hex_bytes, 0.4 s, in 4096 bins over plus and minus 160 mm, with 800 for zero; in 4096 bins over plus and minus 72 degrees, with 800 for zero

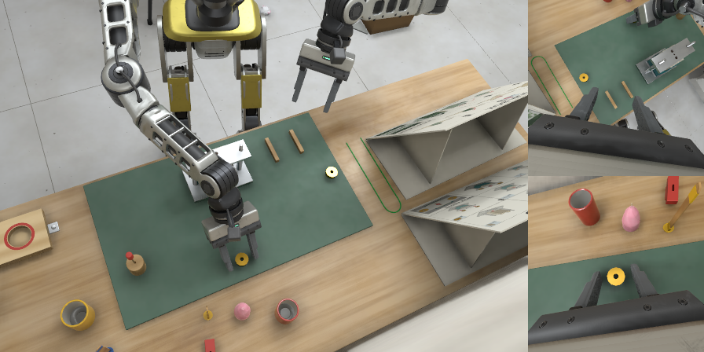R 41 935 268, 27 81 -52, -89 0 -46, 52. L 181 769 581, -17 86 -48, -95 -1 32, 62. Base. Camera 959, 9 89 45, 100 -10 0

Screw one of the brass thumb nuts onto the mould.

80E7FE7EF800800800FFF800800800800800800700800800800
